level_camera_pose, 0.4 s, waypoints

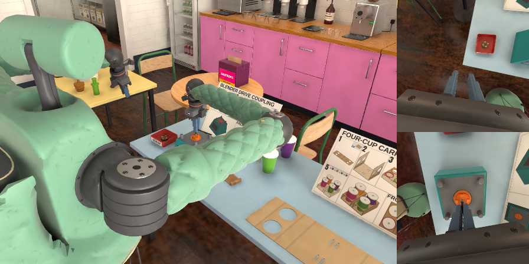R -18 765 1312, 0 100 0, 60 0 80, 4. L -365 634 1444, 8 95 31, 63 20 -75, 24. Base. Camera 946, -1 51 86, 100 1 0
R495691578500600500560500580004 L409658611508595531563520425024 B500500500

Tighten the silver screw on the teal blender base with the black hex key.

R494692578500600500600500502000
